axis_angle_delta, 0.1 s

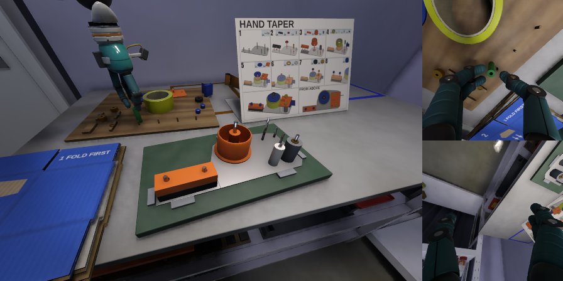R 344 -250 275, 32 -12 -94, 35 94 0, 126, tips 0 -75 146, 12 74 147, -12 74 147. L 418 421 74, 0 -1 -100, -26 -97 1, 23, tips 0 21 146, 12 -20 147, -12 -20 147. Base. Head 28 40. Camera 183 40 255, 68 36 -64, 47 -88 0

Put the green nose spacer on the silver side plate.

right position: 0.0 0.0 0.0
left position: 0.0 0.0 -1.7; gripper: 2.3; thumb: 0.0 0.0 0.0; index: 0.0 0.0 0.0; middle: 0.0 0.1 0.0
base: 0.0 0.0 0.0
head: 0.0 -0.1
